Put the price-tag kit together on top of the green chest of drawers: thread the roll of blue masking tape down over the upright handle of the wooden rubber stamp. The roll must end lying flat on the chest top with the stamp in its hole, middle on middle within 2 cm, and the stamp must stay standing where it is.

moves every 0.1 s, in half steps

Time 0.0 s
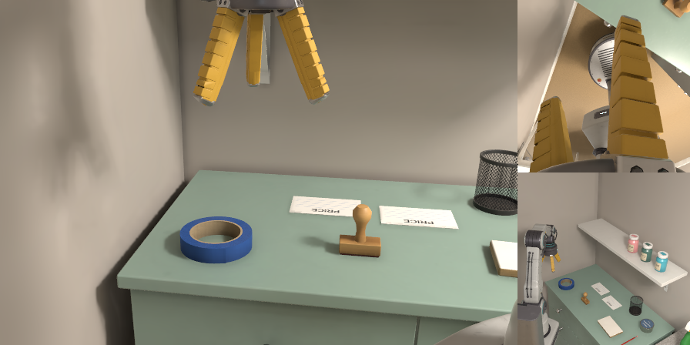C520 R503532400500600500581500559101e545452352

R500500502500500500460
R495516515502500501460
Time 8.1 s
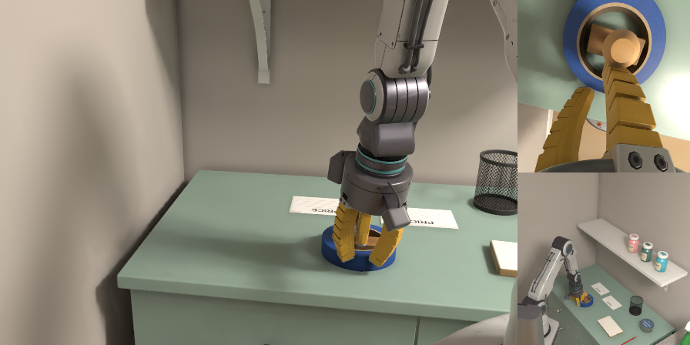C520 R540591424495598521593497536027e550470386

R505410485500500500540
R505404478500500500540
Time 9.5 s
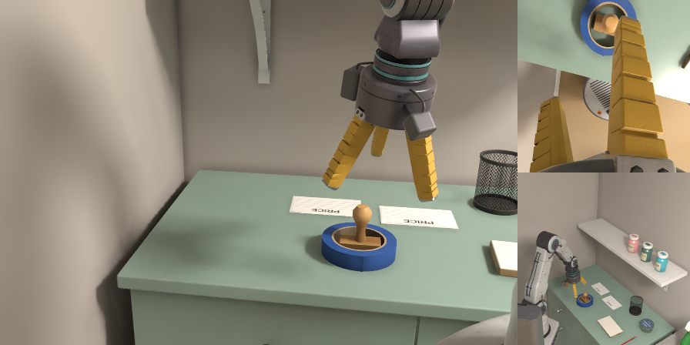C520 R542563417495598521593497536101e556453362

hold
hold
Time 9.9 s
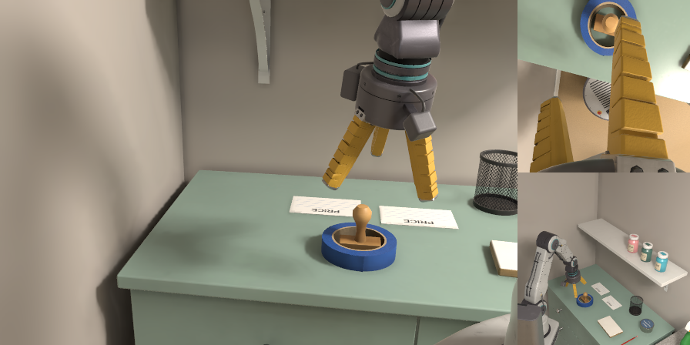C520 R542563417495598521593497536101e556453362

hold
hold
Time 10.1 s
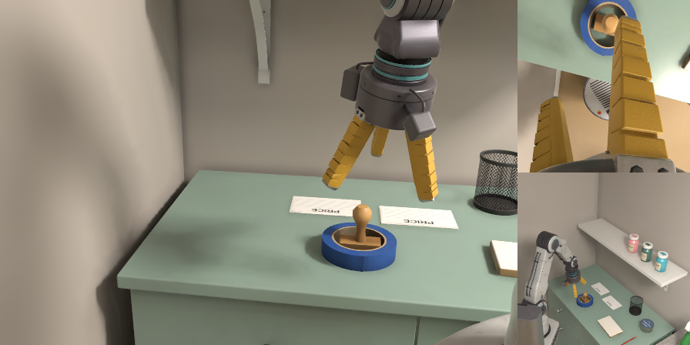C520 R542563417495598521593497536101e556453362

hold
hold
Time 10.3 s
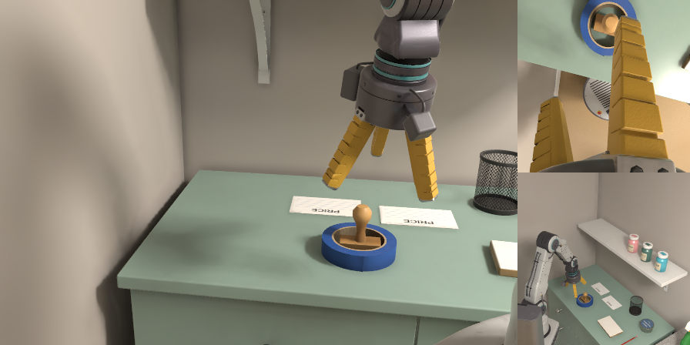C520 R542563417495598521593497536101e556453362

done
